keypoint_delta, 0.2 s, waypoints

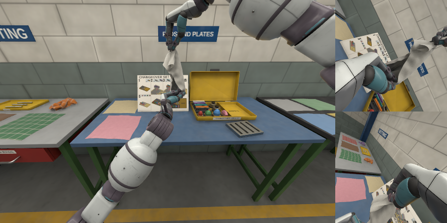R 19 -13 603, -20 96 18, -73 -27 62, 0, tips 20 52 151, 28 64 154, 5 62 154. L 73 207 580, 79 -18 59, 60 1 -80, 0, tips 21 -50 154, 34 -62 155, 7 -61 154. Base. Camera 1301, 0 48 88, 100 0 0

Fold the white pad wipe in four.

R500500500t504519492i501485494m501493496 L500500500500500500500500500t503471488i494519492m500508496
